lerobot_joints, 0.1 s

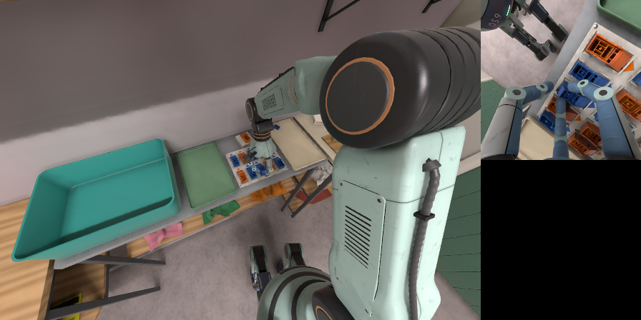R joints -15 22 103 -5 65 -2, 370 93 41, -32 -11 -94, 89 31 -34, 27, tips 0 -22 146, 19 11 146, -18 10 146. Torso joints 174. Camera 50 206 592, 56 -3 -83, -6 -100 0
{"j1.pos": -14.7, "j2.pos": 21.7, "j3.pos": 102.9, "j4.pos": -4.8, "j5.pos": 64.6, "j6.pos": -1.5, "grip.pos": 19, "thumb_x.pos": 0.0, "thumb_y.pos": -21.7, "thumb_z.pos": 146.5, "index_x.pos": 18.7, "index_y.pos": 10.7, "index_z.pos": 146.2, "middle_x.pos": -18.2, "middle_y.pos": 10.3, "middle_z.pos": 146.0, "t1.pos": 174.2}

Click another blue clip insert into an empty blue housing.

{"j1.pos": -14.7, "j2.pos": 21.7, "j3.pos": 102.9, "j4.pos": -4.8, "j5.pos": 64.6, "j6.pos": -1.6, "grip.pos": 21, "thumb_x.pos": 0.0, "thumb_y.pos": -21.5, "thumb_z.pos": 146.7, "index_x.pos": 19.8, "index_y.pos": 11.8, "index_z.pos": 146.2, "middle_x.pos": -19.0, "middle_y.pos": 11.8, "middle_z.pos": 146.1, "t1.pos": 174.2}
